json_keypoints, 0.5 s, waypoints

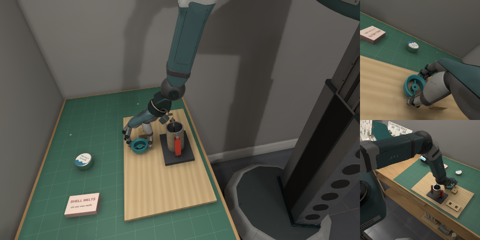R 639 132 35, 2 21 -98, 100 -9 0, 58, tips 15 17 127, 23 85 127, 4 95 125. Camera 442 625 576, 9 -75 -65, -100 -9 -3
{"arm": {"points": [637.1, 107.0, 151.8, 600.6, 135.6, 34.5, 678.1, 128.5, 34.5], "thumb": [15.0, 17.4, 126.9], "index": [22.7, 85.4, 126.6], "middle": [4.1, 95.2, 125.2]}}

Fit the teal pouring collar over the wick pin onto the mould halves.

{"arm": {"points": [636.9, 106.5, 159.4, 608.1, 134.3, 42.1, 670.3, 128.6, 42.1], "thumb": [14.9, 28.3, 125.9], "index": [22.2, 77.3, 126.5], "middle": [4.0, 94.8, 125.8]}}
